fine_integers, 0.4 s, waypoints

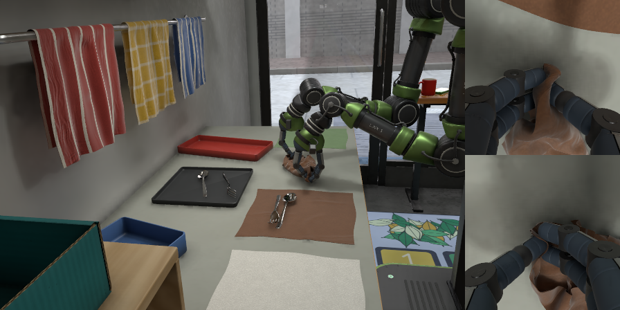R 529 -53 26, 1 0 -100, -99 17 -1, 0, tips 0 -5 146, 12 5 148, -12 5 147. L 455 153 23, 0 -1 -100, 99 11 0, 0, tips 0 6 146, 12 -6 147, -12 -6 147. Base. Camera 381 1334 515, 24 -91 -33, -97 -24 -6
52886,-5287,2603,-20185,23971,-58,0,0,-475,14616,1151,509,14751,-1152,514,14740,45484,15269,2305,20919,23371,-56,0,0,640,14552,1152,-583,14681,-1151,-570,14719,0,0,0

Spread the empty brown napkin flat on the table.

52822,-5348,4916,-20188,23976,-55,52,0,1280,13680,1151,-1002,14055,-1151,-1010,14047,45412,15235,4645,20923,23369,-36,28,0,-1060,13706,1151,753,14033,-1151,896,14055,4,10,5
